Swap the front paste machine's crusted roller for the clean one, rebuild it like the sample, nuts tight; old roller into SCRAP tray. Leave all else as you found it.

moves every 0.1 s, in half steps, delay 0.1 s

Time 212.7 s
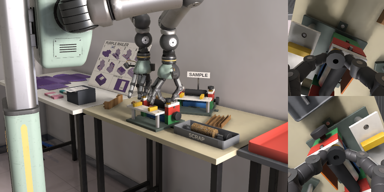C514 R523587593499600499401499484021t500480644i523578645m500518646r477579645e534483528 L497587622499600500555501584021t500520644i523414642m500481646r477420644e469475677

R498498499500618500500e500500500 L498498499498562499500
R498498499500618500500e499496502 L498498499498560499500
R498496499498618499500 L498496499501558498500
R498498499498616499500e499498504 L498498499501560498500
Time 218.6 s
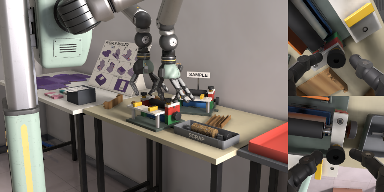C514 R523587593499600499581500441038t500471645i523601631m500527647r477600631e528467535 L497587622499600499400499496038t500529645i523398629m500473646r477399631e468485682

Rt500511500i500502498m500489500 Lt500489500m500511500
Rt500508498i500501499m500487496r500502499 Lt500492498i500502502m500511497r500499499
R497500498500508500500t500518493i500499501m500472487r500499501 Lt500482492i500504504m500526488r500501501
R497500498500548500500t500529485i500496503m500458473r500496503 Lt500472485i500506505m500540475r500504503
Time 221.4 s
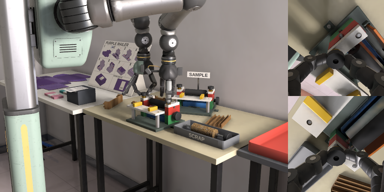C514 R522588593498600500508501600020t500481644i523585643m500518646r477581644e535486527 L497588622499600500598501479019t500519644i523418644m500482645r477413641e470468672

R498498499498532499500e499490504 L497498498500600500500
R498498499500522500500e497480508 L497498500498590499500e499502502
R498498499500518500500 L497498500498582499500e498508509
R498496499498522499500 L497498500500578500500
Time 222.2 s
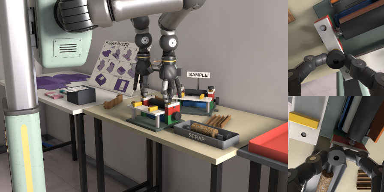C514 R522588593499600499543501590020t500481644i523585643m500518646r477581644e535485527 L497588622499600500523500403019t500519644i523418644m500482645r477413641e470463668

hold
hold
Rt500523489i500503498m500465481r500499500 Lt500477490m500535482
Rt500508497i500501499m500487495 L497498500501500498500t500492497m500513495r500499500
Rt500499500i500501500m500500501r500501500 Lt500501500m500500501
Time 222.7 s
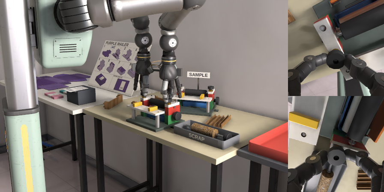C514 R522588593499600500543501590020t500481644i523584643m500518646r477580644e535485527 L497588622499600500522500402020t500519644i523418644m500482645r477413641e470463668

Rm500501500r500501500 Lm500499500
R498498499t500499500i500502499
R498498499500500500500m500500499 L498500499498494499500t500500499m500500499r500501501
R498498499500484500500t500497500i500504498m500502500r500504498e497490508 L498500499498454499500t500502500m500498500
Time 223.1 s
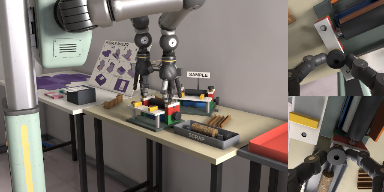C514 R522587593499600499543501590025t500479644i523585643m500521646r477581644e535485527 L497587622499600500523500403024t500522644i523418644m500480646r477412641e470463668

R497498500501468498500t500492500i500508495m500506500r500509494 L497498498500414500500t500507500i500493496m500493500r500495497
R497498500501472498500t500491500i500507496m500508500r500515490 L497498500500396500500t500509500i500488493m500491500r500492494
R498500499500478500500t500494500i500511492m500506500r500514490 L498498499500392500500t500507501i500488492r500490493
R498498499500468500500i500507495m500503500r500512491 L498500499500390500500i500490493m500497501r500494495e500522513
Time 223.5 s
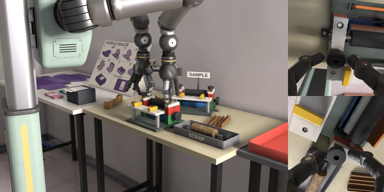C514 R522587593499600500526501596037t500472644i523590639m500527646r477592638e534483528 L497587622499600500576500435037t500528644i523410639m500473646r477409639e470467672

R497498500500452500500t500499501i500508494r500508494 L498498499500390500500t500501501i500492494r500489491
R497498500500430500500i500506494r500505496 L498498499500396500500i500492493
R498498499500412500500e496480509 L498498499500404500500
R498498499500400500500i500504496r500501499 L498498499500420500500i500496496
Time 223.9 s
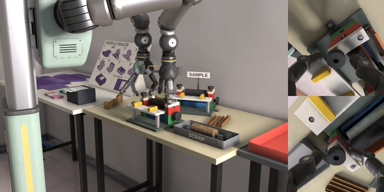C514 R522587593499600500483500599041t500470645i523598633m500529646r477602630e534482528 L497587622499600499600501509041t500530645i523401632m500471647r477400632e469472675

R498498499500394500500 L497498500500436500500
R498498499500392500500i500507494e492478511 L498500499500444500500i500496496e500508503
R497498500502390501500 L498500499500446500500
R497498500502392501500i500504496e492476511 L498498499502448501500
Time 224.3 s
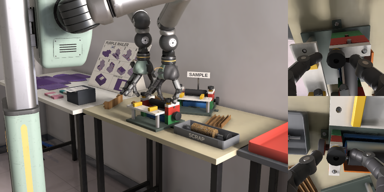C514 R522587593499600499417500556041t500470645i523600632m500529646r477602629e532477530 L497588622499600499583501555041t500530645i523402633m500471647r477398630e469474677

R498498499500390500500 L497498500502444501500
R500498500500390500500 L498498499501436498500
R498498499500398500500e490480513 L497500500501432498500i500494494
R498498499501438498500 L498498499500456500500
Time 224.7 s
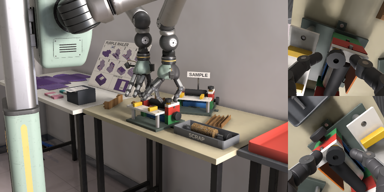C514 R522587593499600499403499477041t500470645i523602629m500529646r477602629e531472533 L497587622499600500550500587041t500530645i523402633m500471647r477398630e469477678

L498498499
Li500496496
hold
Lt500498500m500502500
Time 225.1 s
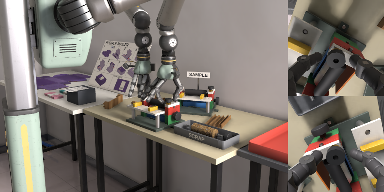C514 R522587593499600499408499460041t500470645i523602629m500529646r477602629e530470534 L497587622499600500538500592041t500530645i523401633m500471647r477398630e469478678

Lt500494500m500506500
R498496499 L496498499498502499500t500491500m500509500
Lt500489500i500496496m500511500
L497498500500500500500t500495499i500496497m500506498
Lt500486495i500498499m500521492r500502502
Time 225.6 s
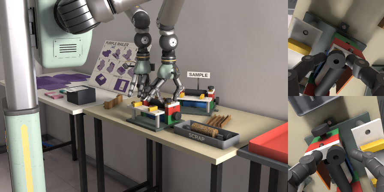C514 R522587593499600499408499461041t500470645i523602629m500529646r477602629e530469534 L497587622499600499539501592026t500523645i523402633m500479647r477398630e469478679

R498500499500506500500 L498498499500504500500t500475488i500501501m500536480r500505504
R497498500500542500500 L498498499500530500500t500469483i500506505m500544472r500508506
R497498500500580500500e508518493 L498498499500558500500i500508506r500507506e503488492
R498498499500600500500 L498498499500562500500t500469484i500507505m500544472r500506505
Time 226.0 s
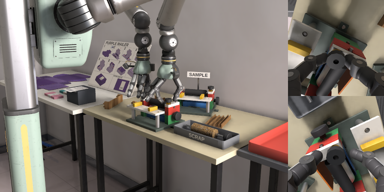C514 R522587593499600499404499473041t500470645i523602629m500529646r477602629e530471533 L497588622499600499547501588020t500520644i523402633m500482646r477403634e469478679

R498500499500602500500 L498496499501556498500i500506504r500507505
R500500497500604500500e508524493 L497496498501554498500i500506504
R498498499500600500500 L497496498500552500500i500506504
R498496499500602500500 L497496498500552500500i500505503r500504502e502486491
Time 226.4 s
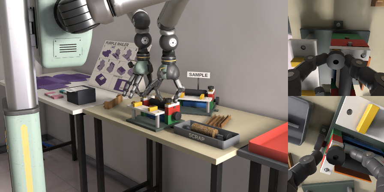C514 R522587593499600500412499547041t500470645i523602629m500529646r477602629e532475531 L497588622499600500580501560019t500519644i523410639m500482646r477410639e469475677

R497500498498600499500 L497496498500552500500r500505503
R497498498498588499500e505516496 L497496498500550500500
R497498498500576500500 L497498498498552499500i500502501r500505502
R498498499500566500500 L497496498500558497500
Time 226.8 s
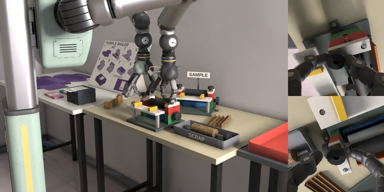C514 R522587593499600499465500594041t500470645i523602629m500529646r477602629e533480529 L497588622499600499596501527019t500520644i523415642m500482646r477415642e469473676

R498500499500556500500 L497496498501560498500
R497500500500534500500 L497498498500542500500i500502501r500504502
hold
hold
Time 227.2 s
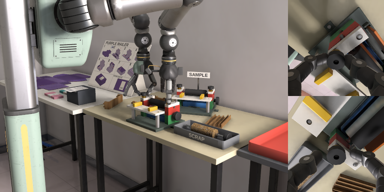C514 R523587593499600499504501600041t500470645i523602629m500529646r477602629e534483528 L497588622499600499600501491020t500520644i523417643m500482646r477419644e469471675

R497498498
R497498498500500500500t500498500m500502501 Lt500476489i500501500m500535481
Rt500494500m500505501 Lt500492497m500513495
Rt500491500m500508500 L497496498500504500500t500501500i500499500m500500501r500499500
R498498499t500489500m500510500 Lm500499500
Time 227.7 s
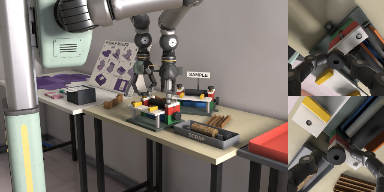C514 R522587593499600499505501600044t500469645i523602629m500530647r477602629e534483528 L497588622499600499599501490020t500520644i523419644m500482646r477422645e469471675

Rt500488500m500512500
Rt500487500m500512500 Lt500500499m500500499
Rt500487500m500512500 L498496499t500502499i500501500m500498499
Rt500487500m500512500 L496482499t500507500i500494496m500493500r500492496e496484495
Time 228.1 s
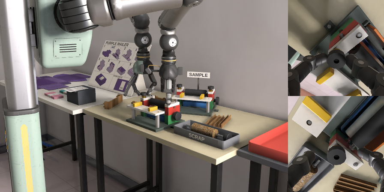C514 R522587593499600499505501600068t500457645i523602629m500543647r477602629e534483528 L497587622499600499599501488025t500523645i523417644m500480646r477421645e469471675

Rt500487500m500512500 L493464502t500512500i500487492m500488500r500485491
Rt500487499m500512499 L483446517t500514501i500485490m500487501r500484490
R497496500t500486499m500512499 L468434533t500513501i500489492m500487501
R497480500t500487500m500512500 L457428548t500512500i500492493m500488500r500490492
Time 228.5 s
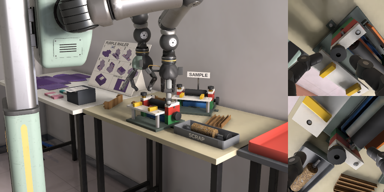C514 R522587592499600499505501600096t500443645i523602629m500557647r477602629e534483528 L495581623499600499599501488044t500532644i523407637m500470646r477409639e465466677

R498460499t500486500m500512500 L452432552t500512500i500494495m500488500r500492493
R508440489m500510500e493460480 L458444543t500512500i500495496m500488500
R519428474t500493500e489452467 L469460532t500513500m500488500r500496497
R536428455 L484478515t500513500m500488500
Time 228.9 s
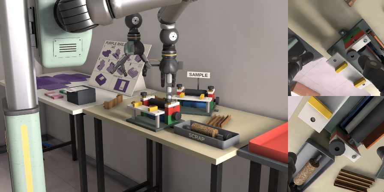C514 R523579592499600499505501600126t500428645i523602629m500572647r477602629e533477525 L486566634500600498599500488071t500545645i523398630m500456647r477399631e449457687

R548438441e486458438 Lt500513500m500488500
R546450444e481452449 Lt500514500m500488500
R534464458e485466464 Lt500511500m500488500
R515480479 Lt500512500m500488500
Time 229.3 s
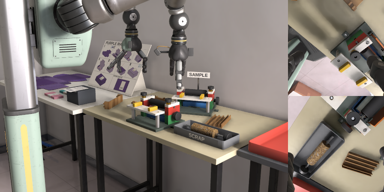C514 R532566581499600500505500600126t500424645i523602629m500574647r477602629e530467512 L484564636499600499599501488100t500559645i523397629m500442647r477397629e446456689

R504494495 Lt500513500m500489500
Lt500509500m500492499
Lt500506500m500496500
hold
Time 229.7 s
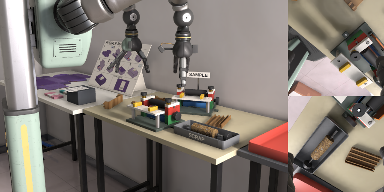C514 R535563579499600499505501600126t500424645i523602629m500574647r477602629e529465510 L484564636499600499599501488126t500573645i523397629m500428647r477397629e446456689

Lm500499500
hold
hold
hold
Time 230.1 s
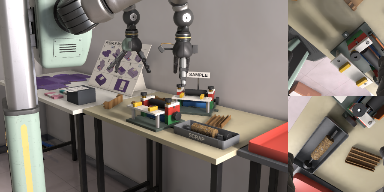C514 R535564579499600499505501600126t500424645i523602629m500574647r477602629e529465510 L484564636499600499599501488126t500576645i523397629m500426647r477397629e446456689

hold
hold
hold
